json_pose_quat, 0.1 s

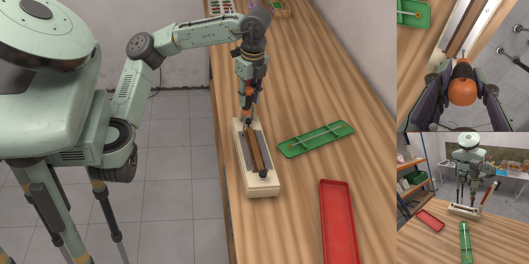R 623 198 235, 0 0 -100, -85 -53 0, 31. Base. Camera 443 -657 889, 2 73 -68, 100 -4 -1
{"arm": {"position": [0.623, 0.198, 0.235], "rotation": [0.001, -0.875, 0.484, 0.002], "gripper": 0.031}, "base": [0.000, 0.000, 0.000]}

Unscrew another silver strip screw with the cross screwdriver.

{"arm": {"position": [0.624, 0.200, 0.233], "rotation": [0.001, -0.967, 0.253, 0.002], "gripper": 0.022}}
